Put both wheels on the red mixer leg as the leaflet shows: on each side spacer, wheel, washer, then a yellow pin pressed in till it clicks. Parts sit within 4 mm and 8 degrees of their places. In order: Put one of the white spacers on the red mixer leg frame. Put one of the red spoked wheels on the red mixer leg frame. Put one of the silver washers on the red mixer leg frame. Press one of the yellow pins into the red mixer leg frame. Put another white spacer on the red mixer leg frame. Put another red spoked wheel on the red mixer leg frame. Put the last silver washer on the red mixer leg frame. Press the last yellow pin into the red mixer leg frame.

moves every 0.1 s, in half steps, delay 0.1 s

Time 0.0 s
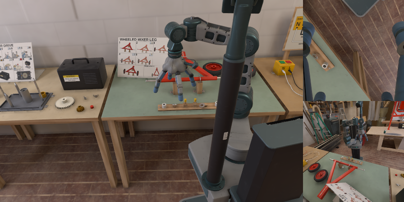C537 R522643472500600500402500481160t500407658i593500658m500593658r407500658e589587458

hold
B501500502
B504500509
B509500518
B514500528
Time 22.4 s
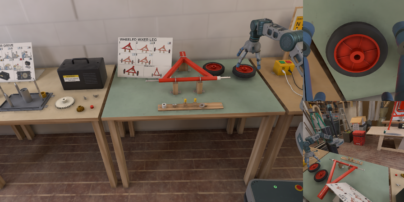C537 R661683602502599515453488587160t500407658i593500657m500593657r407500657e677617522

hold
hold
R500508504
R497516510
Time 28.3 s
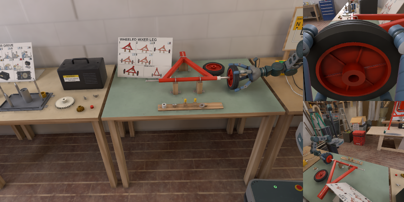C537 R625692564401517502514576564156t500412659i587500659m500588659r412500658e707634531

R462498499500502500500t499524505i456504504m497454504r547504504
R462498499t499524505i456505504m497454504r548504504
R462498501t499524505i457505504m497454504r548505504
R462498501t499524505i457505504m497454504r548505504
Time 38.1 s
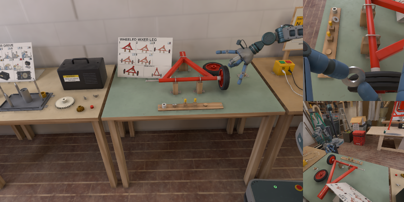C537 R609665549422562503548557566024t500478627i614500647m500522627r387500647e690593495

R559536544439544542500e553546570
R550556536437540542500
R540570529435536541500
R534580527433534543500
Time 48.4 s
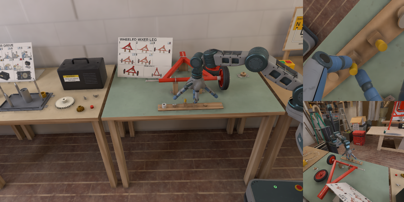C537 R557702523500600500503500600013t500484658i624500638m500517658r376500638e620624490

Rt500504497i499500501m500493496r501500501
Rt500513492i497500503m500479487r504500504
Rt500521486i495500505m500468477r507500506
Rt500522485i493500505m500466475r507500506
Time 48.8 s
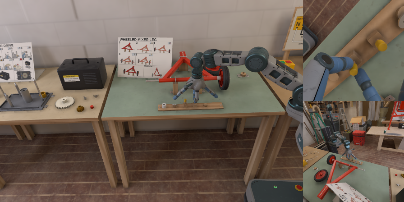C537 R557702523500600500503500600009t500487657i623500639m500514657r377500639e620624490

R500492500i493500505r507500505
R500476500t500519488i493500505m500469478r507500505
R500462500t500514492i493500505m500477485r507500505e506494498
R500452500t500509496i493500505m500484491r507500505
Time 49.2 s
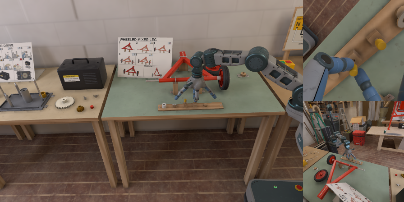C537 R557700523500600500503500600007t500488656i615500645m500514657r386500646e620623490

R510446503500490500500i493500505r507500505
R524436506502474500500i493500504r507500504
R547432511504448498500t500511494i493500504m500482490
R573438519506422498500t500514492i492500504m500479487
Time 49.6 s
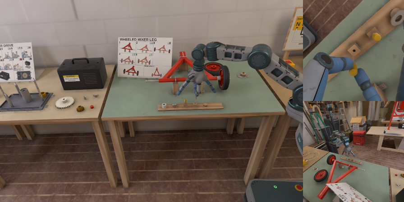C537 R559689524500600501494499600008t500487657i607500651m500514657r394500652e623619489

R587446522506406496500t500516491i493500504m500475484r504500502
R593448523506400496500t500518489m500472481r504500502
R591450523506398496500t500520488m500469478r504500502
R592452525506398496500t500522486m500466475r503500501e590458499
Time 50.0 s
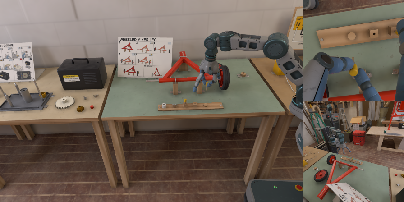C537 R576676528498600505435495576007t500487656i599500655m500514657r399500654e639605488

R596458527506400496500r503500501e590466501
R600466531506400494500e586470500
R602476536507400490500
R607486540507400488500
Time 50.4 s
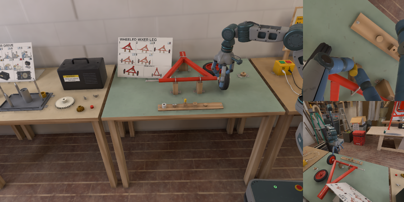C537 R597667534495600508401494511007t500488656i598500656m500514657r403500656e659597487

R603496548505400488500
R588500553503400488500
R562500561499400488500
R529500570497400490500
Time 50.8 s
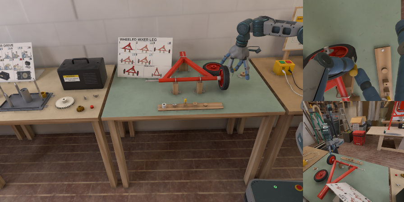C537 R618665544496600509420502440007t500488656i598500656m500514657r403500656e673594489

R503500574495406492500
R487500571493416491500
R482500557494436494500e455556563
R485500537496458498500e471542546
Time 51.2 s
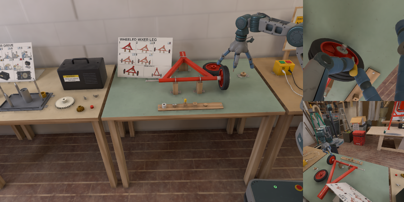C537 R621665559498600502476502403007t500488656i598500656m500514657r403500656e667601501

R493500520498478500500e486520525
R495500508500492500500e493508512
R498500502500498500500
Rt500516491i498500500m500472482r501500501
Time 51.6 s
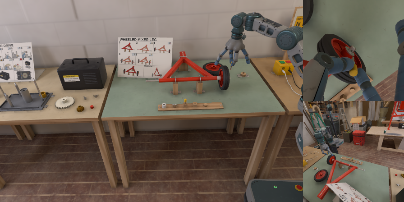C537 R619665564500600500497500400007t500488656i598500656m500514657r403500656e663607508

Rt500511494i497500501m500480488r503500501
Rt500509496m500484491r502500501
Ri500500501r501500500
R498504500i501500500r498500499
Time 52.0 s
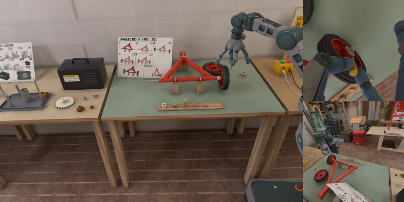C537 R619665564500600500497500400008t500487657i595500657m500514657r405500657e663607508

R494524500e504516506
R492544499e504520504
R494548500e498510500
R494540498t500511494i501500499m500482489
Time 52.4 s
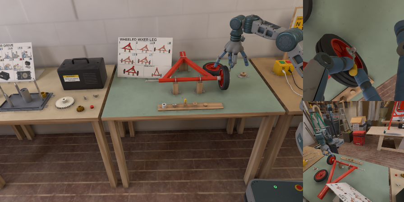C537 R618670564500600499497499400008t500486657i596500657m500514657r404500656e663610508

R494530498t500514493m500478487r499500500
R500520500t500513493m500480488
R502516500t500510495m500484491
R500514500
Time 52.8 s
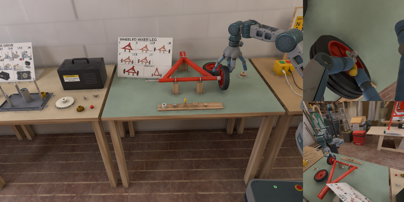C537 R617677564500600499497499400008t500487657i597500656m500514657r403500656e663610508

R500510500
hold
hold
hold
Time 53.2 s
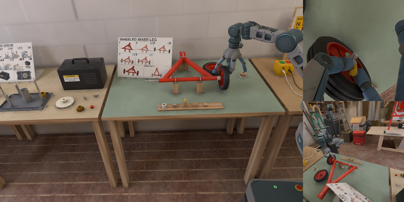C537 R617679564500600500497500400008t500487657i597500656m500514657r402500656e663611508

R500512500
R498522500
R498526500
R500526500t500512493m500480488
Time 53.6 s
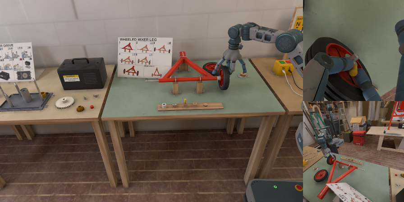C537 R617682564500600500497500400008t500487657i597500656m500514657r402500656e663611509

R500524500t500514492m500477485
R500526500t500516491m500474483
R498522500t500519489m500471480
Rt500521487m500468478
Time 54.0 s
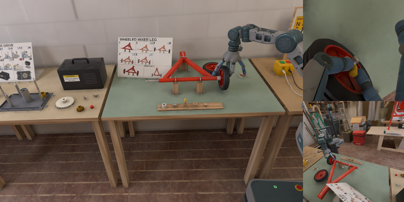C537 R617684564499600500497500400007t500487656i597500656m500513656r403500656e663611509

Rt500522486m500467477
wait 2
R500506500
R500496500
R498496500
hold
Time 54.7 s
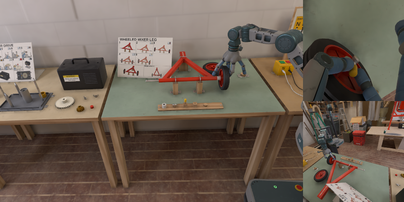C537 R617684564500600500497500400007t500488656i597500656m500514656r403500656e663611509

Rt500517490i499500501m500473482r501500500
Rt500511494i497500501m500481489r503500501
Rt500510495i498500501m500483490
Rt500498501i498500501m500495498
R500498500t500475508m500525508
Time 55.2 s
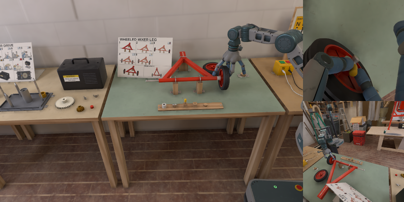C537 R617684564500600500497500400008t500487656i595500657m500514657r405500657e663611509

Rt500440507m500558508r501500501
Rt500436502i499500500m500565503
Rt500451494m500548497
Rt500474493m500532492r501500500
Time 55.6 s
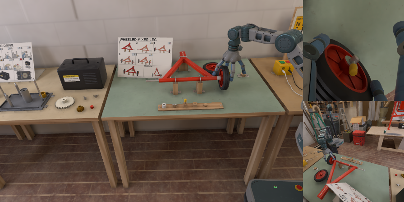C537 R617683564500600500497500400125t500425664i594500657m500569665r406500657e663611509

Rt500487495m500519494
Rm500511496
R500498498t500498499
R500492498
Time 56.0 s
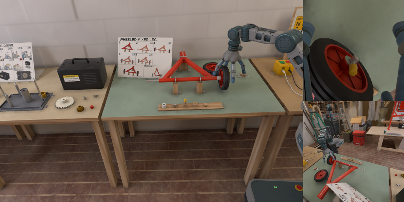C537 R617683564500600500497500400160t500406657i593500657m500593658r407500657e663611509

R502482500
R504464500
R508444501
R512428499
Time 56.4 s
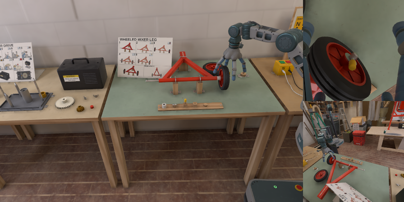C537 R618678564500600500497500400160t500406657i593500657m500593658r407500657e663610508

R523422494
R555438484
R590458473500502500500e581458466
R611474466e600456455
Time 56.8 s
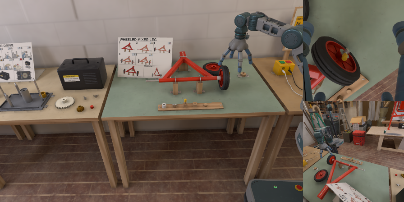C537 R626664562500600500497500400160t500406657i593500657m500593658r407500657e668605505

R615484462500502500500
R611496458498500500500
R611502458
R601502463
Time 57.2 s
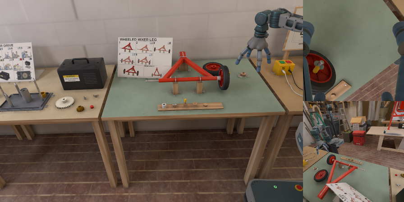C537 R650661553499600501496500400160t500406657i593500657m500593658r407500657e688596494

R585500468498498498500
R558500476
R535500485
R515500493
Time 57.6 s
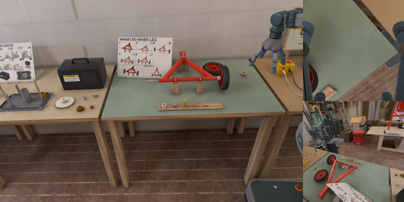C537 R666661547499600500497500400160t500406657i593500657m500593658r407500657e701591485

hold
hold
hold
hold
B502500500
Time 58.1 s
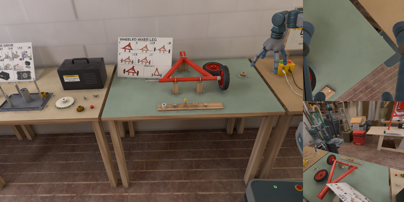C537 R667661547500600500497500400160t500406657i593500657m500593658r407500657e702591484

B506500500
B510500501
B515500501
R500500500 B519500501
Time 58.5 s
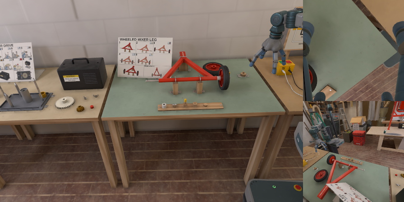C537 R665661547500600500497500400160t500406657i593500657m500593658r407500657e700591484

B523500501
B527500502
B531500503
B535500503
